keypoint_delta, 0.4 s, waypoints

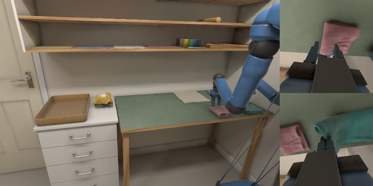R 847 526 1214, -6 99 15, 98 3 21, 7. L 627 536 1164, 10 99 2, 97 -11 20, 45. Base. Camera 620, 1 36 93, 100 -2 0

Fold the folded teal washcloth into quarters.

R530490503498499507489500505 L500500500 B500500500
